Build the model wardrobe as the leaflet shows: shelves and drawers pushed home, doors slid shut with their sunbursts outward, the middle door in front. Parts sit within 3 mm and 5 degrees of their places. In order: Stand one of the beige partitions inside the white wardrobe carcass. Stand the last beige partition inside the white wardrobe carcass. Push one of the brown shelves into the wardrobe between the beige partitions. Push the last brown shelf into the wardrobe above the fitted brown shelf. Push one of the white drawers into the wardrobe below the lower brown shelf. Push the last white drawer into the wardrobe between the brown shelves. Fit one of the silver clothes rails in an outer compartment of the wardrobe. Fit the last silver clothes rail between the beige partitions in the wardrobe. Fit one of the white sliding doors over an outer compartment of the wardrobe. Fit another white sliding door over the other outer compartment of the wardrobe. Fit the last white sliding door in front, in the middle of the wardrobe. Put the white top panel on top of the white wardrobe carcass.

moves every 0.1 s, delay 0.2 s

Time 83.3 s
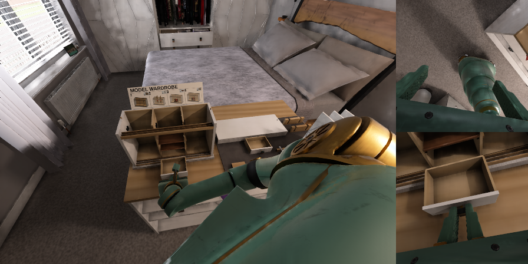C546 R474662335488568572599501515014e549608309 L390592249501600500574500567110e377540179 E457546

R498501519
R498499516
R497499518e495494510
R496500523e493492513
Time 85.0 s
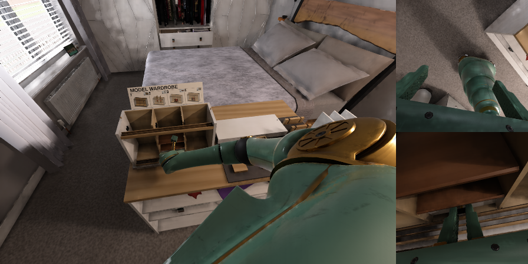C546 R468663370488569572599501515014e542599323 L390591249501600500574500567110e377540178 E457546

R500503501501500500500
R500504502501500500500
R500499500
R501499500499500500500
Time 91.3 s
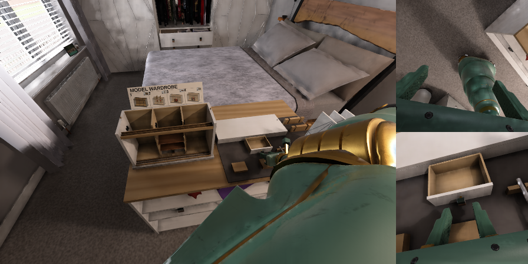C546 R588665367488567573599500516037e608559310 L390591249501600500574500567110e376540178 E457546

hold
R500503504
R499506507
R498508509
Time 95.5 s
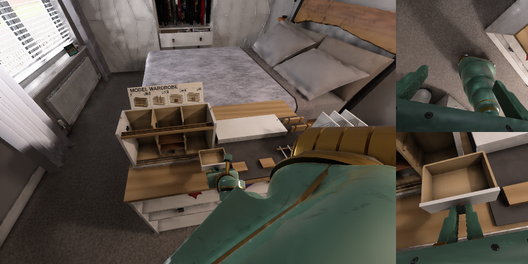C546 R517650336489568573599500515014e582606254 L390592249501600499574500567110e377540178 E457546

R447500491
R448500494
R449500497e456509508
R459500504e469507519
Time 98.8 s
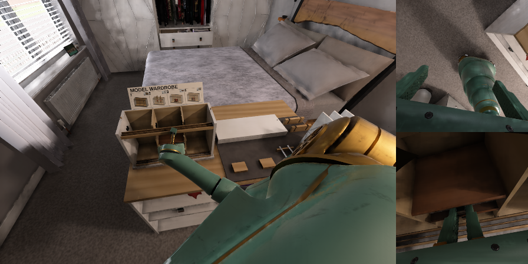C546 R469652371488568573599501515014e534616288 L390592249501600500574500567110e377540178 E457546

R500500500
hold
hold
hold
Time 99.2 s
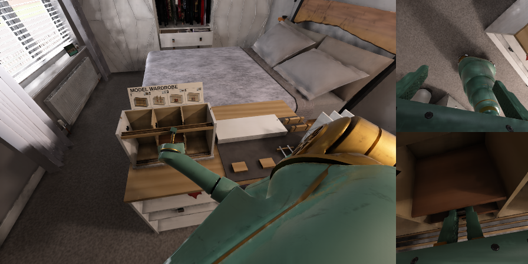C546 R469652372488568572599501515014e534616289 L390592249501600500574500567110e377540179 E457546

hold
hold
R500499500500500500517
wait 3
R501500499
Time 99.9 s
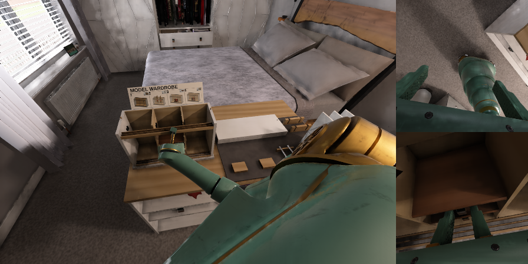C546 R469652372488568573599501515031e534616289 L390592249501600500574500567110e377540178 E457546

R502500490
R504500479
R507499468
R510499460500500500496
R520499460499500500500
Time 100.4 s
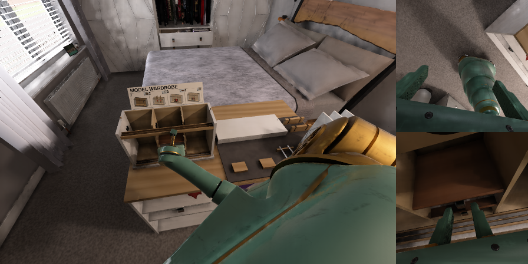C546 R469652367488568573599501515031e535616285 L390592249501600499574500567110e377540178 E457546

R532499464498500500500e532502470
R543498480497501499500e539499481
R550497497496501499500
R552496511496500499500
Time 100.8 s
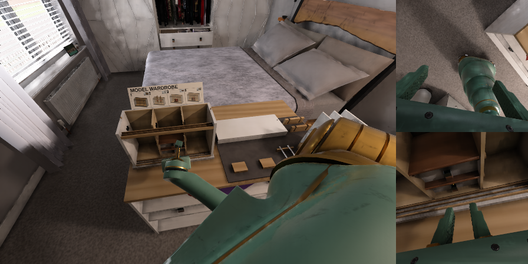C546 R478652351488569571599501516027e545618272 L390592249501600500574500567110e377540179 E457546

R552496518496500499500
R550495520496500499500e537492512
R550495521495500499500e537489514
R551495520495500499500e537486513
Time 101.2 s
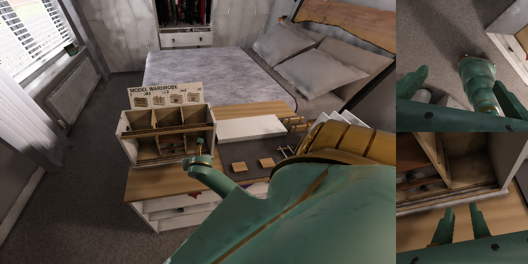C546 R499651353489573567599501516027e561616270 L390592249501600500574500567110e377540178 E457546

R552496519495501499500e537483512
R552495517496501499500
R552495516496500499500
R552495514495500499500
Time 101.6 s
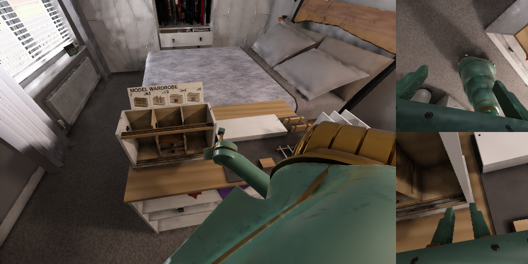C546 R520649361489578562599501515027e577610276 L390592249501600500574500567110e377540178 E457546

R553495513495500499500
R554495511495500499500
R554495509495500498500
R553494507495500498500
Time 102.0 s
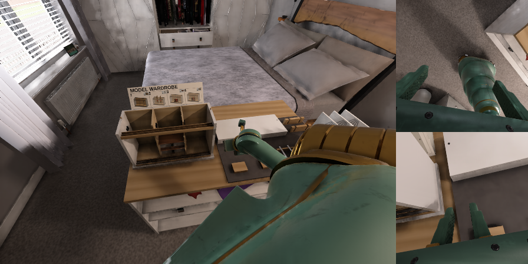C546 R543647367490582557599501516027e593600279 L390592249501600500574500567110e377540178 E457546

R554494505495501499500
R555495503494501499500
R555495501494500499500
R555494499495500499500
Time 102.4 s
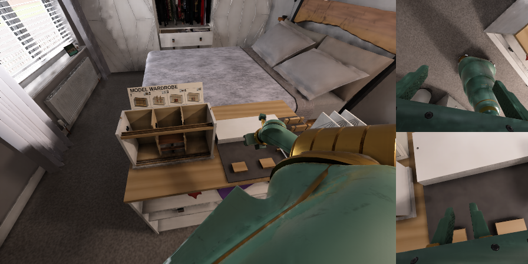C546 R565644370491586550599501516027e605588279 L390592249501600500574500567110e377540178 E457546

R554494498495500498500e510485494
R554497496494500498500e503496493
R554501495494501499500e499503494
R551509495495501499500e495509498
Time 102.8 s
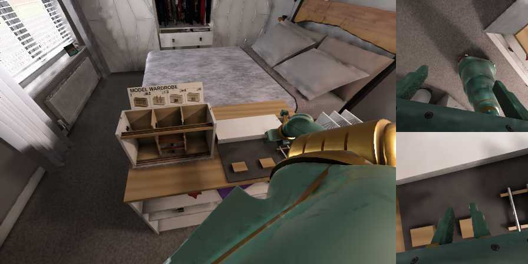C546 R589642370493590543599501516027e612578278 L390592249501600500574500567110e376540178 E457546

R547520495495500499500e494510504
R536532496496500499500
R525539497497500498500
R514540498
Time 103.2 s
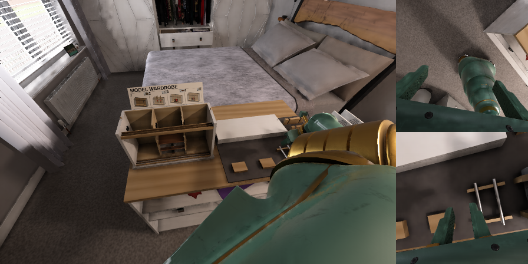C546 R610646368493593536599501516027e610580277 L390592249501600500574500567110e376540178 E457546

R506536499
R502524499
R500510500
hold
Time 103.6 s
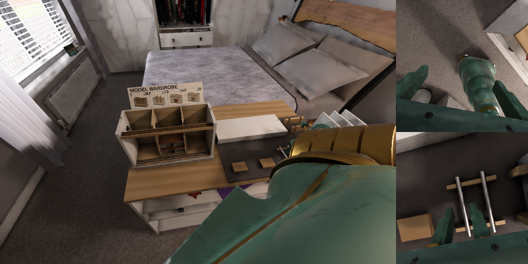C546 R618662367494594533599501516027e606586282 L390591249501600500574500567110e376540178 E457546

hold
hold
hold
R500506500
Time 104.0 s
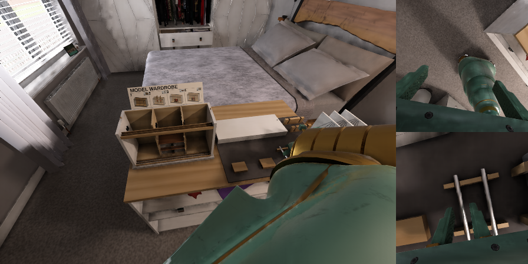C546 R618664367495594533599500515027e605587283 L390591249501600500574500567110e377540178 E457546

R500511499
R500513499
R500512499
R500508500
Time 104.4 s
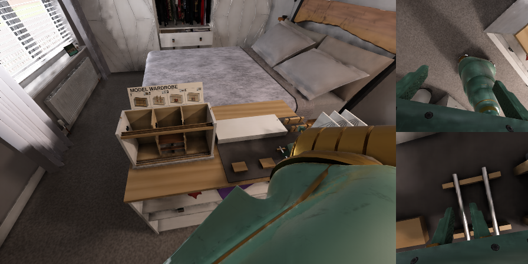C546 R618667367495594533599500515027e604588283 L390591249501600500574500567110e377540178 E457546

hold
hold
R500499500500501500474
hold
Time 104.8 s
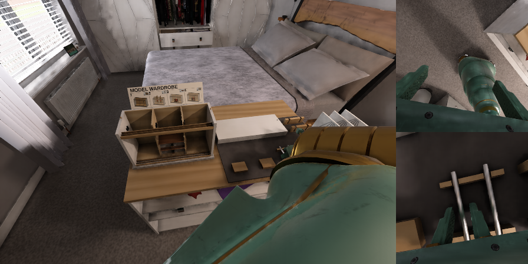C546 R618670367495594533599500515027e602590285 L390591249501600500574500567110e377540178 E457546

hold
hold
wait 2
R500486500
R499473501
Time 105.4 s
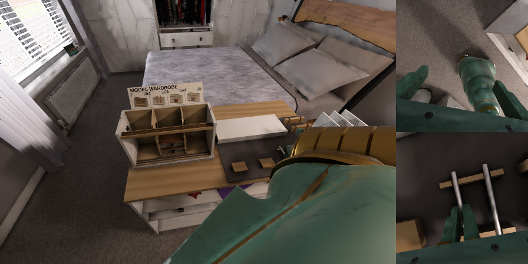C546 R618670367495594533599500515007e602590285 L390591249501600500574500567110e377540178 E457546

R493465504500498500500
R485464509500496500500
R474467517500494501500
R464470525500493501500
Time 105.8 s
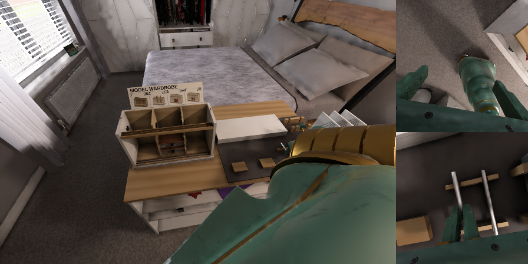C546 R617661368495594533599500516007e606586282 L390591249501600500574500567110e376540178 E457546

R459471528499492500500
R458471527499491500500
R459471527500491500500
R459471527500491501500
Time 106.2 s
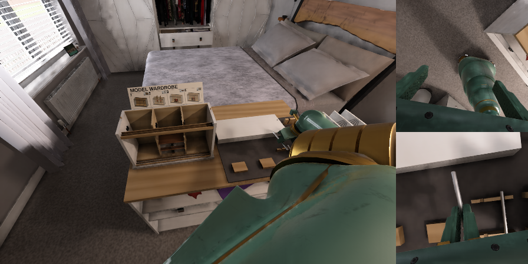C546 R603648377492594533597500525007e608580288 L390591249501600499574500567110e376540178 E457546

R459470527500491501500
R459471527500491500500
R459471527500491500500
R459471527500491501500
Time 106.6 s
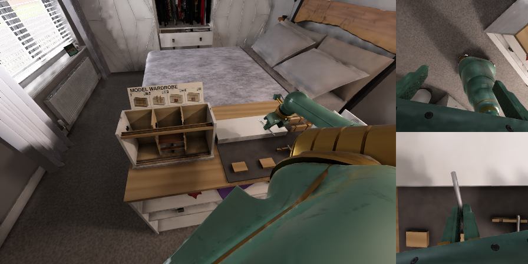C546 R585635389487594531593500538007e607574301 L390591249501600500574500567110e376540178 E457546

R458471526500491501500
R458472525500491501500e483473534
R461475521501491500500e482476530
R464479517501492500500e482484524
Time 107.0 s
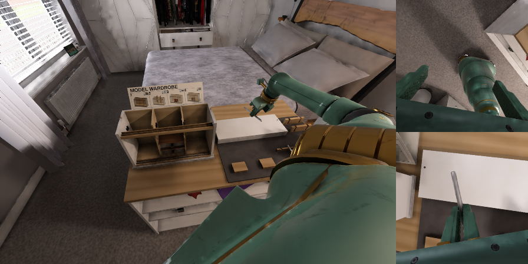C546 R568623400484594529587500549007e602564317 L390591249500600499574500567110e376540178 E457546

R463481513500493501500e478503519
R456481511500491501500e471519518
R448481509500490501500
R444483505500489500500
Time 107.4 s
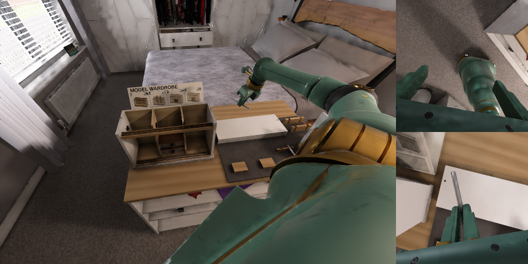C546 R552614408481594527581500559007e594558328 L390592249500600499574500567110e377540178 E457546

R443484501501489500500
R443488495501490500500
R445491490501490501500
R445495486500490501500
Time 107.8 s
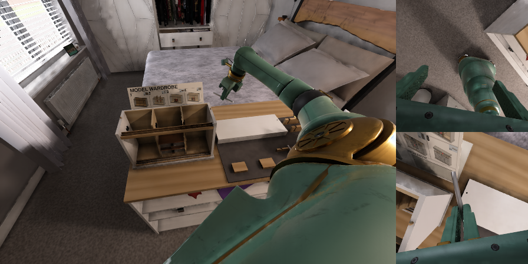C546 R529607410477594523570500571007e578566336 L390592249501600499574500567110e377540178 E457546

R445497483500490501500
R446499480500491500500
R447500479500491500500
R447500479500490501500
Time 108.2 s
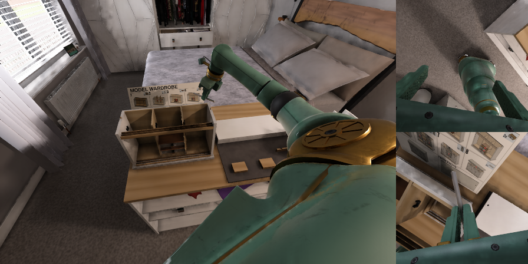C546 R505605405473594520559500581007e565570340 L390592249500600499574500567110e377540178 E457546

R448500479500490501500
R447500479500491500500
R447499478500491500500
R447499479500491500500
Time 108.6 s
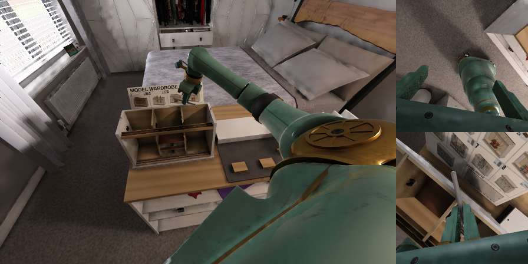C546 R483605397471594516547500588007e551572342 L390592249501600499574500567110e377540178 E457546

R447500479500491501500
R448500479501491501500
R449500479501491501500
R451500480500491500500
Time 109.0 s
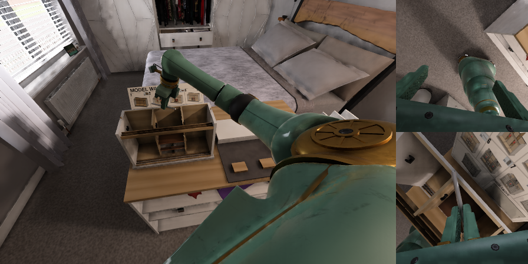C546 R460605388469594511535501594007e534572341 L390592249501600499574500567110e377540178 E457546

R456502482500492500500
R468507487501494500500
R482509492501497501500
R494505497
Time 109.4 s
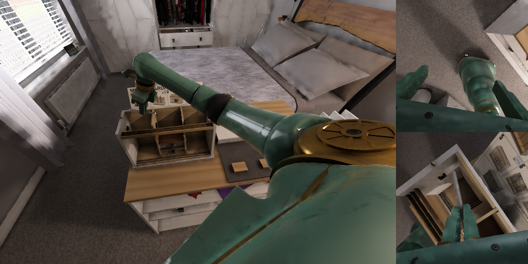C546 R439606380468594507523500597007e516569338 L390592249501600499574500567110e377540178 E457546

hold
hold
hold
R501507500
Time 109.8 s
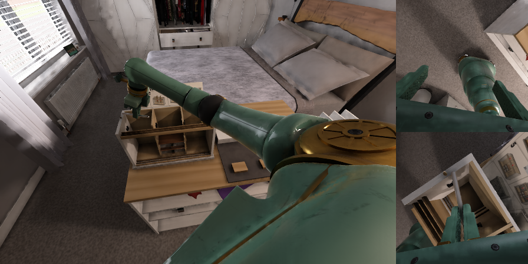C546 R434608378467594507520500598007e512570336 L390592249501600500574500567110e377540178 E457546

R502514501
R501516501500498500500
R501514500500495500500
R500513499500490500500
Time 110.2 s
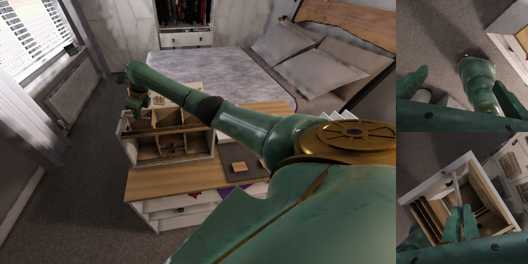C546 R434611378467594507520500598007e513571336 L390592249501600500574500567110e377540178 E457546

R500513500500485500500
R500513500500483500500
R500513500500483500500
R501512500500487500500
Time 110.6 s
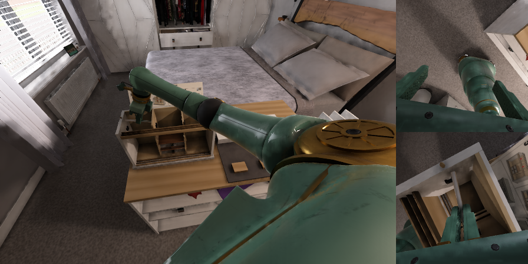C546 R434617378467594502506500600007e511571335 L390592249501600500574500567110e377540178 E457546

R501509499500492500500
R501505500501496500500
hold
hold
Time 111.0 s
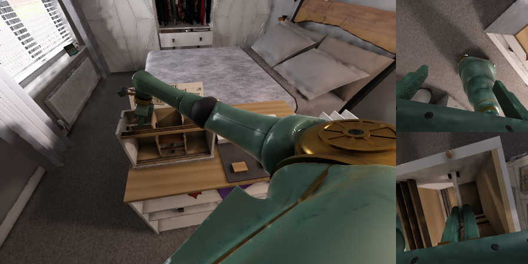C546 R434623378467594495486500599007e507570334 L390592249501600500574500567110e377540178 E457546

hold
R500501499
R499503499
R499505500
R500505500
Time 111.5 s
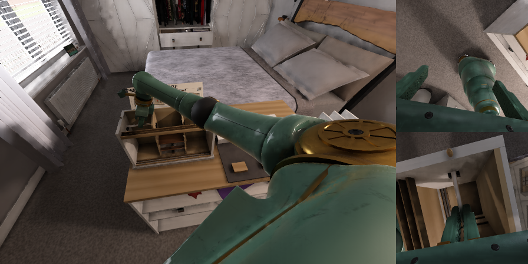C546 R434623378467594495485500599007e507570333 L390592249501600500574500567110e377540178 E457546

R500505500
R500505500
R500503500
hold
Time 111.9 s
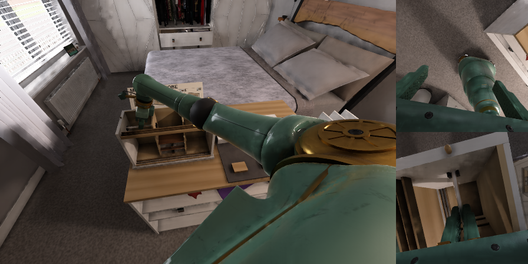C546 R434626378467594495485500599007e506570333 L390592249501600500574500567110e377540178 E457546

hold
R500500500
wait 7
R500500500500500500515
hold
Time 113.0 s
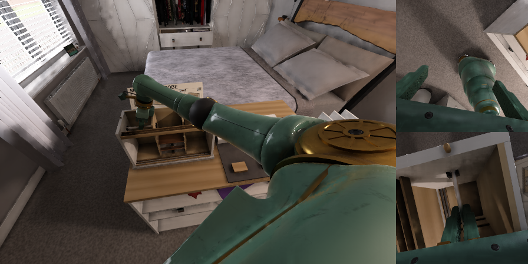C546 R434626378467594495485500599007e506570333 L390592249501600500574500567110e377540178 E457546

hold
hold
hold
R501492499
R500481499
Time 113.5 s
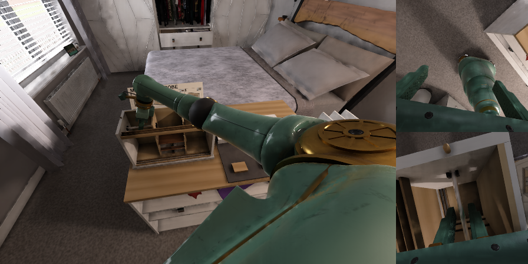C546 R434626378467594495485500599022e506570333 L390592249501600500574500567110e377540178 E457546

R500471500
R500466500
R501463500
R501461499
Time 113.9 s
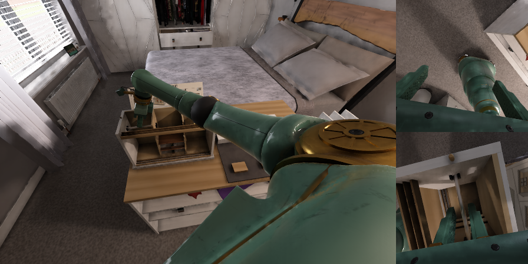C546 R434619378467594495485500599022e507569334 L390592249501600500574500567110e377540178 E457546

R501470499
R501486500e498498499
R500497500e495503495
R506496500500502500504e501508497
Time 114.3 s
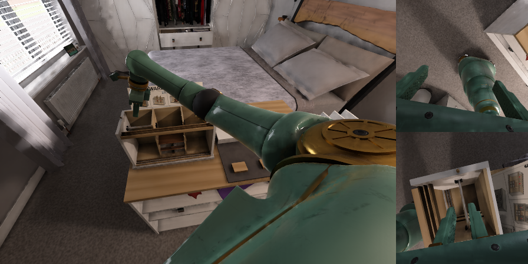C546 R434605378467594496485499599022e508564336 L390592249501600500574500567110e377540178 E457546

R522484503500505500500e518511505
R539481507500509500500e534514511
R550490509500511500500e547515513
R555501510499512500500e554515511
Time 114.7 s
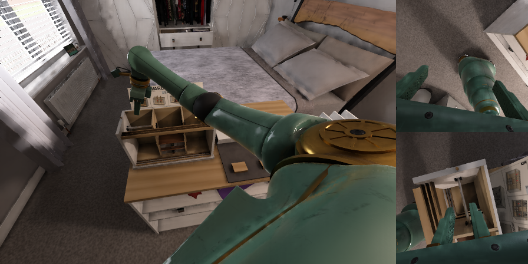C546 R438601379467594497489499599026e511568336 L390592249501600500574500567110e377540178 E457546

R557506510499512500500e554514507
R557506510499513500500
R557506509499513499500
R557507509499513499500
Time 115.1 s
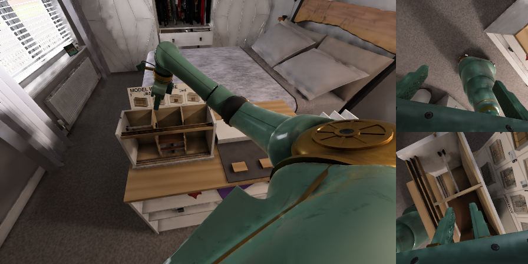C546 R460599383466594503506499600026e532574340 L390592249501600500574500567110e377540178 E457546

R557507510499513500500
R557506509499513500500e549501492
R558506508499513500500e548499490
R558506506499513500500e548496487
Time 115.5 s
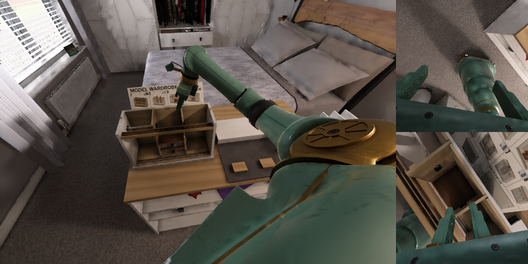C546 R484602387468594509525499597026e554576339 L390592249501600500574500567110e377540178 E457546

R558506504499513499500
R558506503500513499500
R558506502500513500500
R558506500500513500500e542488477
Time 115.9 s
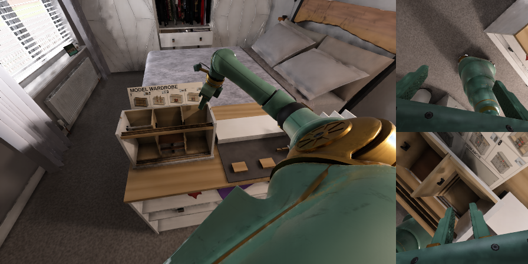C546 R508604390470594515543500590026e575575334 L390591249501600500574500567110e377540178 E457546

R557506499499513500500e534496475
R557506497499513499500e526505473
R557506496499514499500e520513471
R558507494500514499500
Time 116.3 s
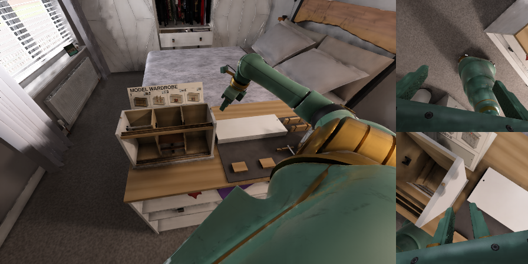C546 R533607390473594520560500580026e593570324 L390591249501600500574500567110e376540178 E457546

R558508493500514499500
R558508492499514499500
R558507490499514499500
R558508489499514499500
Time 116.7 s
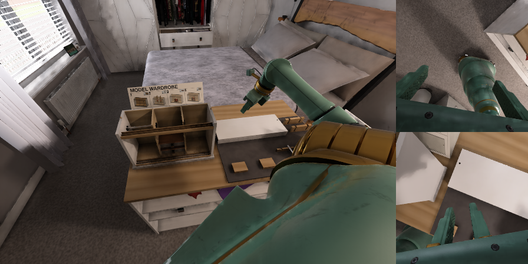C546 R557609388477594526575500567026e600576311 L390591249501600500574500567110e377540178 E457546

R557508488499514499500e504513475
R556509487499514499500
R556511486499514499500
R555514486500514499500
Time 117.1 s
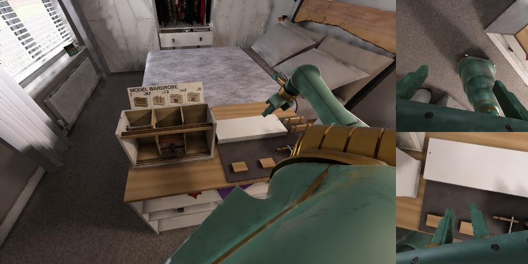C546 R581612383483594529587500550026e604581299 L390591249501600500574500567110e377540178 E457546

R553519486500513500500
R550525486499512500500
R544532487499511499500
R536536490500509499500e490515493
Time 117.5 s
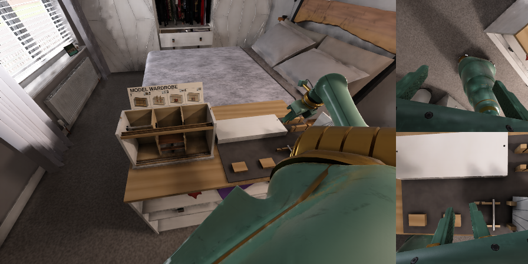C546 R604617378489594532595500532026e604585291 L390592249501600500574500567110e377540178 E457546

R528540492500507500500e488516497
R520544493499506500500
R513547495499504500500
R508547496
